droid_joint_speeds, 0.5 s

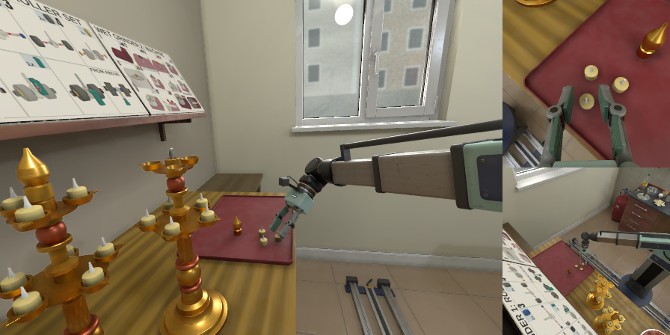R joints 61 76 132 132 47 -89 73, 524 -504 42, 57 48 -67, 65 -76 0, 34. Torso joints 694. Camera 474 121 403, 19 -95 -25, -98 -18 -6

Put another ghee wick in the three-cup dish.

[0.00, -0.01, 0.002, 0.002, 0.00, 0.01, -0.01, 0.79, 0.000]
